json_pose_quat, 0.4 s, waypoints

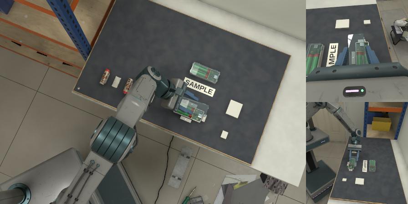R 632 152 75, 51 -61 -61, -76 -65 2, 46. Camera 397 20 1347, 9 16 -98, 89 -46 0
{"arm": {"position": [0.632, 0.152, 0.075], "rotation": [0.191, 0.818, -0.370, 0.397], "gripper": 0.046}}

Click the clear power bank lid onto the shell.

{"arm": {"position": [0.613, 0.146, 0.069], "rotation": [0.203, 0.807, -0.392, 0.393], "gripper": 0.035}}
